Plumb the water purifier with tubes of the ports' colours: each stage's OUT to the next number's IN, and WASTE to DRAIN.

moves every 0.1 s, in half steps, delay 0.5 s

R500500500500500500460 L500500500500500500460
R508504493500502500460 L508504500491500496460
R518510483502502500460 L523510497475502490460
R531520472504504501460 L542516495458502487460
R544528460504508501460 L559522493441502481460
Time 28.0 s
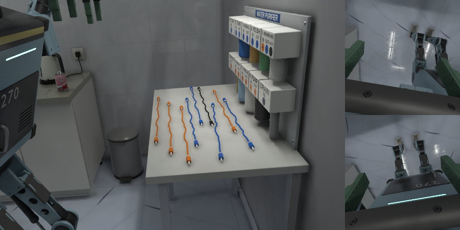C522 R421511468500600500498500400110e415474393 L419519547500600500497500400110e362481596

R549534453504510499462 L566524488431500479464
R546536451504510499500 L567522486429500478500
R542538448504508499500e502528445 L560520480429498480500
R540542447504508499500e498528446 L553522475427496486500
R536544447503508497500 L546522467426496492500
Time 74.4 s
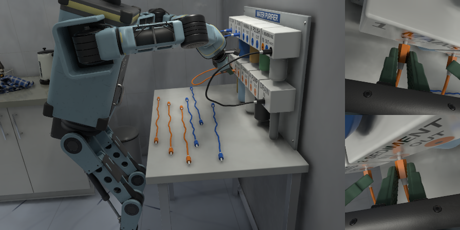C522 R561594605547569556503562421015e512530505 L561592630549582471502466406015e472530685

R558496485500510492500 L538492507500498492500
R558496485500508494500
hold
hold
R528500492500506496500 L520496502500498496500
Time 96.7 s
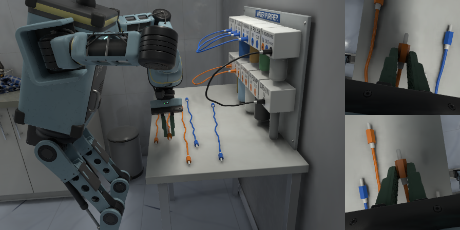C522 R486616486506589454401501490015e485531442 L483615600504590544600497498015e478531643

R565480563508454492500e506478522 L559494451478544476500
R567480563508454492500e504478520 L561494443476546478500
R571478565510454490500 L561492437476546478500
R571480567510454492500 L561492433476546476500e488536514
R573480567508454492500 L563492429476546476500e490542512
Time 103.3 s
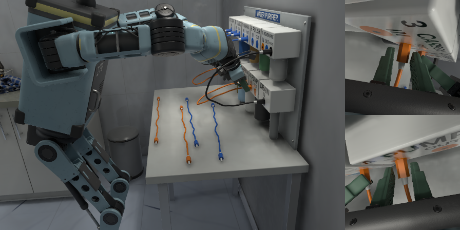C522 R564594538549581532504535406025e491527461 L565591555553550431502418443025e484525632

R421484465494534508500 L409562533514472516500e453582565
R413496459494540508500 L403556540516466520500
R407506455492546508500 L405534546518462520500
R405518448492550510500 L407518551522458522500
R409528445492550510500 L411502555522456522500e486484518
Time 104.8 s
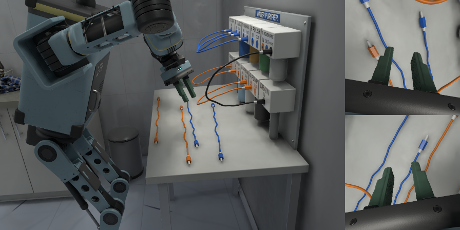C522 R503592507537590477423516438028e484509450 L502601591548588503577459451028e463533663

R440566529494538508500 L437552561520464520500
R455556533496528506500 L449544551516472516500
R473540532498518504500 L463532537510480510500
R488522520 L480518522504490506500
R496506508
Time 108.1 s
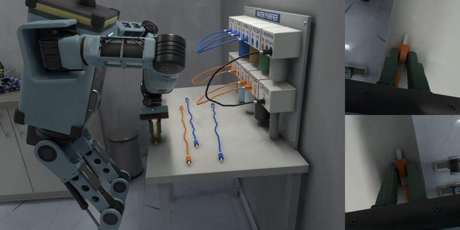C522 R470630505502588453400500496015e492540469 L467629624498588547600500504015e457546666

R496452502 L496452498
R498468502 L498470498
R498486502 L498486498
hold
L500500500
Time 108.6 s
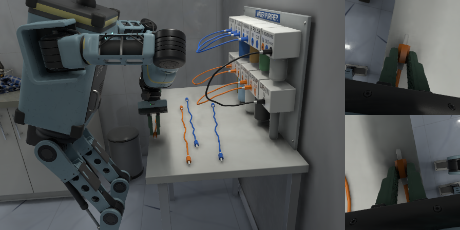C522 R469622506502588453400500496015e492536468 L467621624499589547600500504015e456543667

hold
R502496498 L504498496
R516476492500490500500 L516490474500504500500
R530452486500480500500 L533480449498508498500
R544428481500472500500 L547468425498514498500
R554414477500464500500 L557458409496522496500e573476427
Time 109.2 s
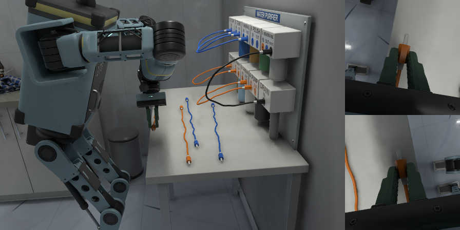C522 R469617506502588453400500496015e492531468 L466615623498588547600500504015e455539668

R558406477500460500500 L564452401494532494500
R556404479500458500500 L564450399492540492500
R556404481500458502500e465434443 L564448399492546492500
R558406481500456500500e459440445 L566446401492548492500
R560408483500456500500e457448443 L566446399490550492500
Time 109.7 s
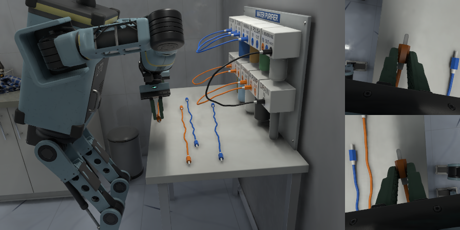C522 R477605503510588454402500480015e490523463 L474610611503589546600499496015e465538661

R562408485500454500500e457460445 L568448399490550490500
R566416489498454500500e463472453 L572456399490548490500
R570420493498454500500e467480457 L576462399492548490500
R576428499500454500500e473486466 L580466401492548490500
R580436503500452500500 L586474403492548490500
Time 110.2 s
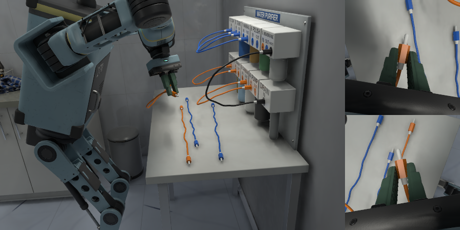C522 R493579497527589462418501443015e482504447 L492596584526591534590491457015e480530642

R584444509500452498500 L588482405492544492500
R588454513500454498500 L589494409492542492500
R586464517500458500500 L587500415492540492500
R582474519500462500500 L583506423492538492500
R574484523500468498500 L577512431492534494500
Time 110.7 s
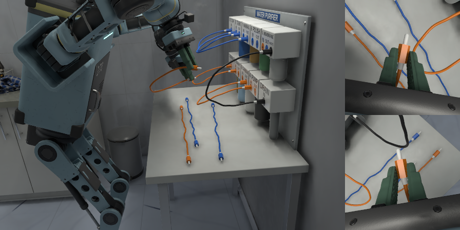C522 R512557496540589476449500414015e472497435 L512585557544589511561479423015e485522628

R568492525500474498500e520508526 L571518437494530494500
R564502527500478498500e521506532 L565526445494526494500
R558508527500484500500 L561532453496524496500
R550510525500488500500 L553528461496520496500
R540510521500490498500 L543526469496516496500
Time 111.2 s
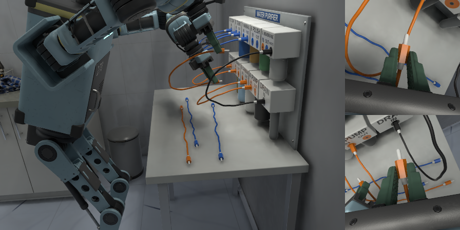C522 R534547500546589494486501401015e473499434 L535584534549586487527471408015e488525615

R522506510500494498500 L524516482
hold
hold
hold
R500500500
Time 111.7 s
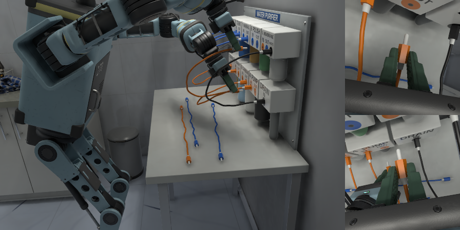C522 R550549507546589501502500400015e479501442 L551590520548583472504466406015e490533603

hold
hold
L500502502
hold
hold
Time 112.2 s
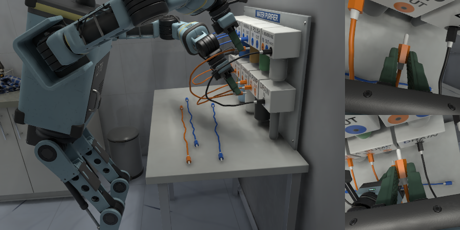C522 R552549508547588502504500400015e480503444 L553591518548583471502465406015e490535601

hold
R524498492500498500500 L516502508
R544498485 L534504517502500500500
R544500489500498500500 L536504515
R532498497 L528500506
R518498500 L518498500
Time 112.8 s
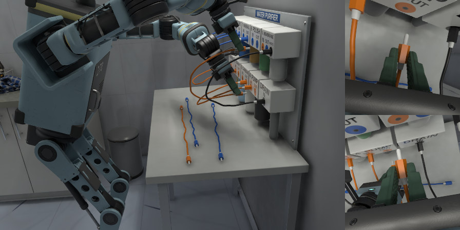C522 R552549508547588502504500400015e480502444 L553592519548583471502465406015e490535601

R514500500 L516498500
R522500500500500498500 L524500502500498498500
R530500498500502496500 L532502505500496496500
R522500498500502496500 L526500504
L518500506500498496500
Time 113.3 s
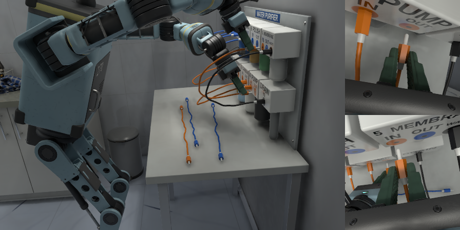C522 R560549505547588503505500400015e482504447 L560592521548583471502466406015e490536599

hold
hold
R520500494500502494500 L526500510500496496500
R530498492502502492500 L540498515500494494500
R538498493502502490500 L550498519500492492500
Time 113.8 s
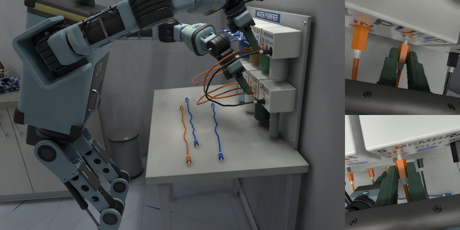C522 R564549506548588503505500400015e483506450 L564592521549583472503466406015e490538596

R544498491500504488500 L556498521502490490500
R542500491 L550500521502492488500
R534500491500504488500 L548500521
R532500491500502490500 L546500519
R532500493500502494500 L544500519500494492500
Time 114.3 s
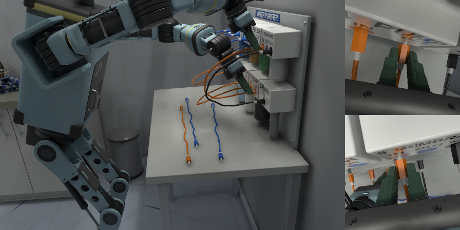C522 R565549506548587503505501400015e484506450 L565592521549582471503466406015e490538595

R532500493
R532500493 L544500519
hold
hold
R516500496500502496500 L522500510500498496500
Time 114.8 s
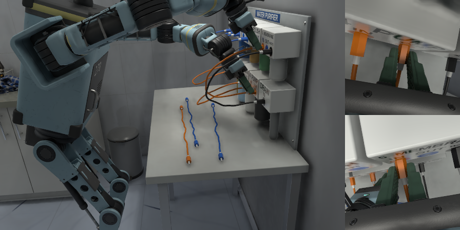C522 R566548506551586504505501400015e484507451 L566592521550582472504466406015e489538593

R502500498500500500500 L502502502500500500500
R500500500 L498502500
R500500500500500500510 L498502500500500500510
L500502500
hold
hold
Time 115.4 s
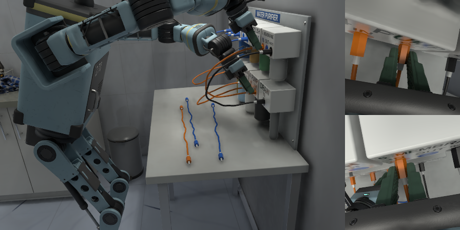C522 R566548506549587504505501400015e484507451 L566592521550582472504465406015e490538594

R496496500 L496494500
R482480498 L482478506
R466460497500500500503 L468462513500500500503
R446454495500502500500 L450458519
R430462491500506500500e469466461 L434462519
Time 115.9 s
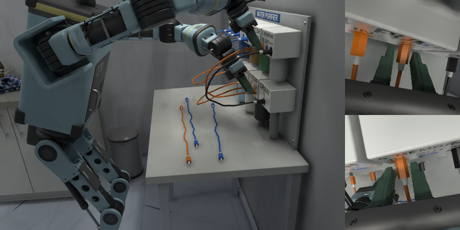C522 R566548506549587504505502400025e484506450 L566592521550582472504465406025e490538595

R412478485500512500500e461466451 L418474519
R396492480500518500500 L406486520500498502500
R388510474500522502500 L396498526502492504500e491474552
R386518470500526502500 L391498534504486504500
R391534464500534502500 L391502548506474506500
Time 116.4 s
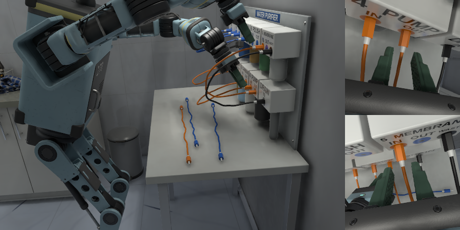C522 R557541505549587503503502400028e480502446 L557585524550582472504465406028e490533603

R401548462500538502500 L393506560506462508500
R415560461500540502500 L405508568508454510500
R429574457500542504500e490508480 L419512573510450512500
R443588451502542504500 L439518573510452510500
R453598449500540502500 L457524569508456508500
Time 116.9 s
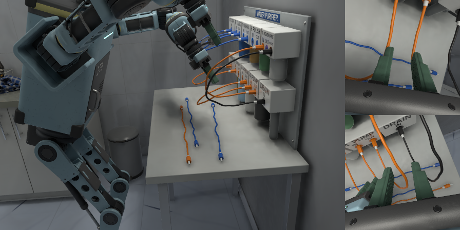C522 R529542498549587493484502401028e470496432 L530582532551583477512467406028e488526617

R463608447500538502500 L473532564508462508500
R473610448500536502500 L485534558506468508500
R479610448500534502500e510552486 L493536554506474506500e496512520
R483610450500534500500e510554490 L501536552506476506500
R489612452500534500500e512558492 L509538550506476506500
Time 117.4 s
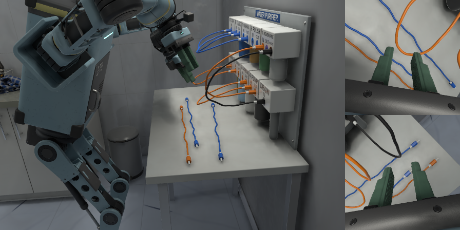C522 R509561486543587477449502414028e466498425 L509585550548588504551476417028e487523623

R497612454500536502500e514562496 L517544548504474506500
R509612460500542502500e520562506 L529552550506468506500
R524606470500546500500e528560522 L543554551508462506500
R550584491500550500500 L561556543508458508500
R570560513502550502500 L573558533508456508500
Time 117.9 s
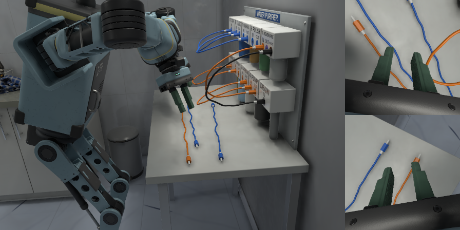C522 R502591472532588464423502436028e469513421 L506594565539590521573484434028e485527628

R582532529502546500500 L580552523508456508500
R583514537502542500500 L578546517508460506500
R573506535500534500500 L568538511508466504500
R558504527500526500500 L554528507506474504500
R534502515500516498500 L532514501502486502500
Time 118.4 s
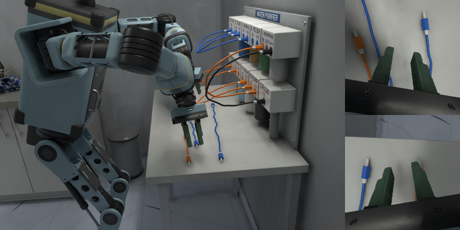C522 R509618465513588454404500474028e476529426 L518609578522590537592493462028e485535629

hold
R502498500500500500500
R500500500 L500500500
hold
R500502500500500500494 L500502502500500500494
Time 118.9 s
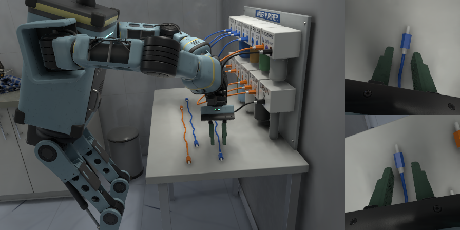C522 R528621474497588453400500506028e486537444 L535620582503588547600501493028e488545613

R500512494 L502514510
R500528486500498500500 L504530520500498500500
R498536482 L504538524
R500534482 L502534522
R500526486 L500526516
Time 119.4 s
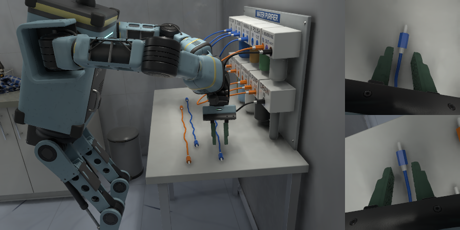C522 R528622474497588453400500507028e486538446 L536620581503588547600500493028e488546612

R500518492 L500518510
R500510496 L502510504
R498506498
L500502500
hold
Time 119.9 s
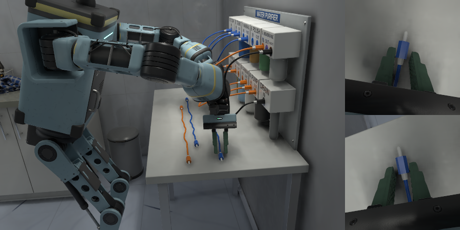C522 R528629470497588453400500506022e486541444 L536627586503588547600500494022e488549613

R500502498500500502478 L500502500500500500478
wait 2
R502502500
hold
R500490502 L502490500
R498472502 L500474500
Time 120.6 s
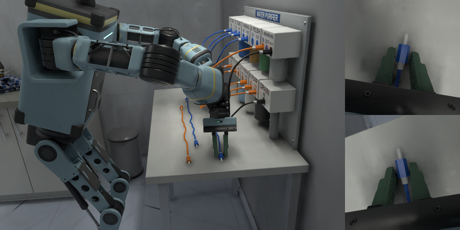C522 R528631469497589454400500506022e485542444 L536629587503588547600500494022e487550613

R496452502 L498452498
R494442504500500500500 L494442496
R494450502e498464492 L494450498
R498466502 L496466498
R500482502 L500482500
hold
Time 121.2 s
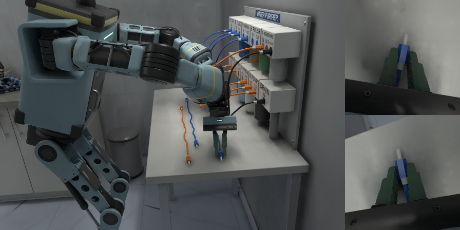C522 R528628469497588453400500506015e485541443 L536627587503588547600500494015e487549614

L500500500
R500500500
R498500500 L498500498
R478498498500490500500 L478496494496510496500
R450492493500478500500 L452490489490522492500
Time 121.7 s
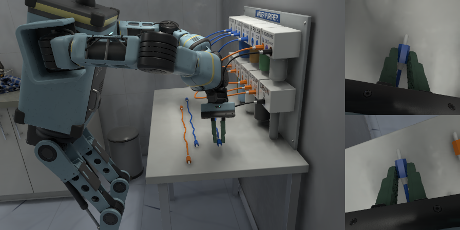C522 R527617470497588453400500506015e485534441 L535616587503588547600500494015e488543617

R426488493500468500500 L428484485488530490500
R412486493500462502500 L414480481486534490500
R412482493500460502500 L412474477484538488500
R416468495500456502500 L416462469484544486500
R432448503498454500500 L427446461484546486500
R456424511500454500500e470448474 L445424453482546486500
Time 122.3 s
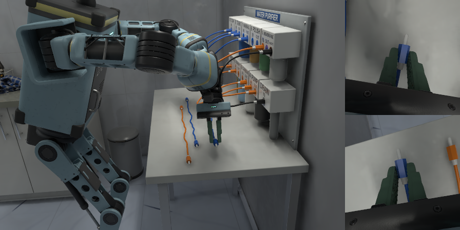C522 R522617469501588453400500498015e483532437 L530615585509589544599497486015e487541623

R482406518500456502500 L469406447482546486500
R506392522500458502500 L491394446484544486500e488442516
R522388526498462502500 L507390444486540486500e488438512
R534386529500466500500 L517390444486536488500
R542386531500468500500 L523392446488534488500
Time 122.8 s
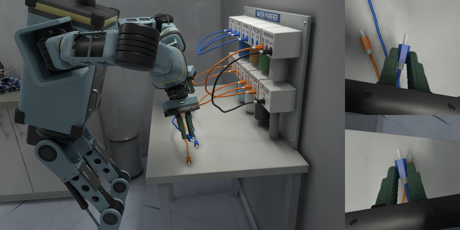C522 R500608468520588458409501459015e474525423 L509605578535591523585480452015e481535639

R544390529500470500500 L527396448488532490500
R546388529500468500500e484454510 L531394448488528490500
R550390531500466500500e486454512 L533396449490526490500
R553394533500462500500e492464514 L537402449492524490500
R561402535500458500500e498472516 L549410449494516494500
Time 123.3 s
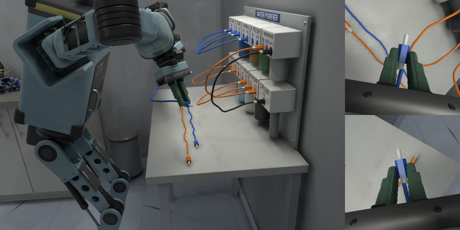C522 R502579474534588468430500428015e466509419 L506577564550586493557461428015e477520644

R571428535500456500500 L563434453496510496500
R583462535500456498500 L581464457496508496500
R587496535500460498500 L589494463496508496500
R586516531500470498500 L586510471494514494500e518524474
R578528527500480498500 L580518475492522492500e514534488
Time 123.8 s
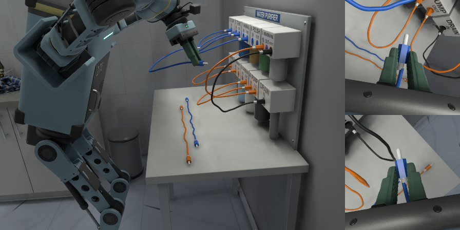C522 R515550482542588480456500410015e462497422 L514549550553580472533450420015e476510641

R572532525500484498500 L574522479490524490500e514540490
R564534523500486500500 L566524481490522490500
R556528519500488500500 L558518483492520492500
R540522515500492500500 L540516487494516494500
R518510506 L518508494
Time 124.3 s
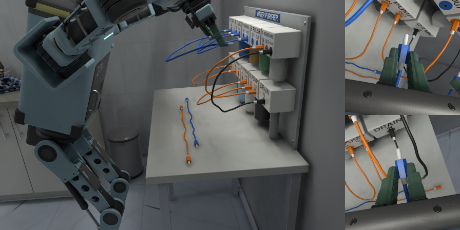C522 R536541492546589496491500400015e469498429 L535540539552577463522445419015e481511631

hold
R498500500500500498500
hold
hold
R500500500
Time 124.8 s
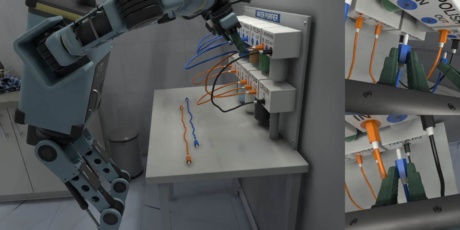C522 R552549498546589502503500400015e477504437 L551545534549569447502438421015e485520627

hold
L498498498
hold
hold
hold
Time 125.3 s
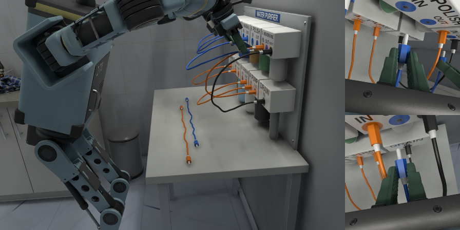C522 R553549498547588502504500400015e477504437 L552545534549569446501438422015e485521627

R522498490500498500500 L520504508
R542496481500496500500 L538508517502500500500
R542498487 L540508515
R530500496 L530502504
R518498500 L518498500
